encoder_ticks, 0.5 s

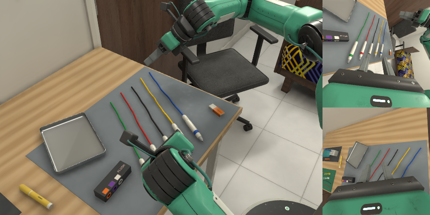R joints -13 79 23 133 -128 80 81, 502 -482 211, 65 -23 -73, -59 -76 -29, 34. L joints 57 6 -45 88 -93 83 4, 560 -141 193, -23 -77 -59, -79 -20 57, 37. Torso joints 645. Camera 703 289 737, -21 -70 -68, -96 30 0
1902,2949,2311,3559,597,2963,2975,34,2692,2120,1532,3052,994,2991,2088,37,645

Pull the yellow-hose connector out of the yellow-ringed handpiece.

1781,3285,2247,3489,653,2818,3294,34,2679,2048,1513,2930,1023,2978,2076,37,645
